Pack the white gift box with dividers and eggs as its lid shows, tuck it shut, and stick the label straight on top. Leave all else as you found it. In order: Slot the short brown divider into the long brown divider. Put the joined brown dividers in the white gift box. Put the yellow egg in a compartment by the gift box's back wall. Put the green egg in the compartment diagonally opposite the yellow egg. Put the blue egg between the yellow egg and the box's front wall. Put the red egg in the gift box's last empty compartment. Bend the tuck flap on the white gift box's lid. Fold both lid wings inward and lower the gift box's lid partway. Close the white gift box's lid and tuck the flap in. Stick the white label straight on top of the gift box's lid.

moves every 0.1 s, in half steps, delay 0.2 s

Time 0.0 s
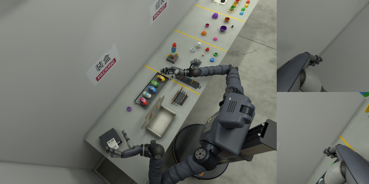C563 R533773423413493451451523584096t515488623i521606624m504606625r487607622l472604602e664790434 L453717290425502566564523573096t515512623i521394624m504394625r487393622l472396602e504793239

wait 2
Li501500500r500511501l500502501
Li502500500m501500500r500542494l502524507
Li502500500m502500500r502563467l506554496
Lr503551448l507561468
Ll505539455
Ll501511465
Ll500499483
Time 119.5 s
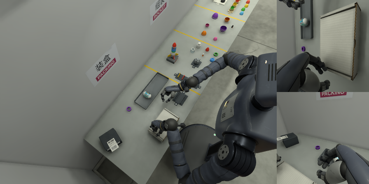C563 R529769368462575446410483540009t515535624i523559625m506558625r491540566l478539559e640733428 L504782311458578454518457412024t515472624i523434625m506433625r490460566l478461559e539748236

L452506463469550517500
L452506463469552517500
L452508463469552517500
L451508461469550517500
L451506459469550519500
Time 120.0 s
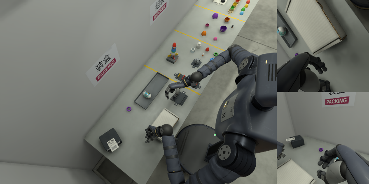C563 R534766369463574444408480535009t515535624i523559625m506558625r491540566l478539559e642729430 L489783301425555462487432428024t515473624i523434625m506433625r490460566l478461559e531737225

L449508459469552519500
L446508458469552517500
L444508456469550517500
L444510454469550517500
L441510453469550517500
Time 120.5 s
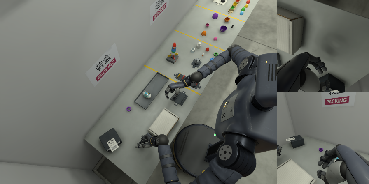C563 R534766369463574444408480535009t515535624i523559625m506558625r491540566l478539559e642729430 L474784291406533491473411462024t515473624i523434625m506433625r490460566l478461559e528725214

L435508450469552517500
L428508449469552517500
L423510454469550517500
L425512481474540513500
L433512510482530510500
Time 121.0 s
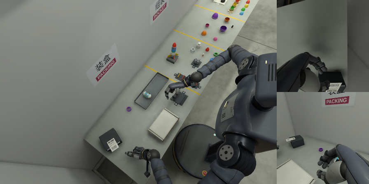C563 R534766369463574444408480535009t515535624i523559625m506558625r491540566l478539559e642729430 L456786279407520529480402503024t515473624i523434625m506433625r490460566l478461559e527714208

L460506516489516506500
L487502509
hold
hold
hold
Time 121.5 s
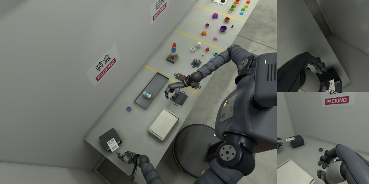C563 R533766369463574444408480535009t515535624i523559625m506558625r491540566l478539559e642729430 L444788280412518544489402518024t515473624i523434625m506433625r490460566l478461559e523715212

L500500500
L494502509
L480506524
L474508532
L478508531
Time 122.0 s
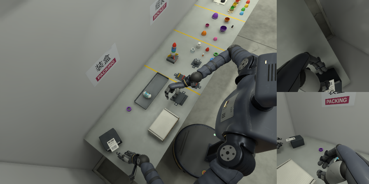C563 R534766369463574444408480535009t515535624i523559625m506558625r491540566l478539559e642729430 L443788282412518544489402518024t515473624i523434625m506433625r490460566l478461559e522716214

L483504526
L486504521
L491502516
hold
hold
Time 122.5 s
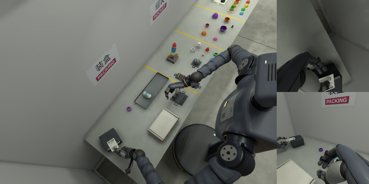C563 R534766369463574444408480535009t515535624i523559625m506558625r491540566l478539559e642729430 L438790289412518544488402518024t515473624i523434625m506433625r490460566l478461559e519719221

hold
Lt500495500i500504500m500505500
hold
Lt500495500i500504500m500505500
Lt500496500i500504500m500505500
Lt500496500i500504500m500505500
